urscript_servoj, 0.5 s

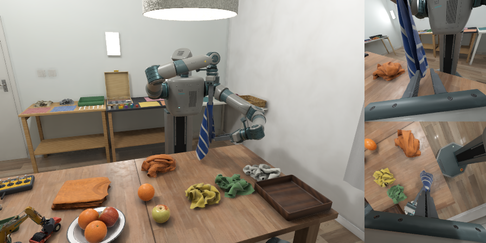R joints 112 13 -79 94 113 -103 -150, 519 19 393, 0 0 -100, -83 56 0, 2. L joints 71 24 -73 65 137 -106 -96, 547 70 166, -76 -53 -37, -57 82 0, 33. Torso joints 631. Base. Camera 1730 -536 712, -91 28 -32, 30 96 0
servoj([1.9633, 0.2243, -1.3826, 1.6407, 1.9771, -1.8035, -2.6157]) # right
rq_move(250) # right
servoj([1.2369, 0.4271, -1.2670, 1.1383, 2.3992, -1.8518, -1.6753]) # left
rq_move(189) # left
set_torso([0.631])
set_base([0.000, 0.000, 0.0000])

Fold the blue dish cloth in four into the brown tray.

servoj([1.9633, 0.2240, -1.3827, 1.6401, 1.9768, -1.8041, -2.6172]) # right
rq_move(254) # right
servoj([1.2162, 0.4449, -1.2821, 1.2273, 2.4043, -1.7854, -1.6488]) # left
set_base([0.000, 0.000, -0.0002])
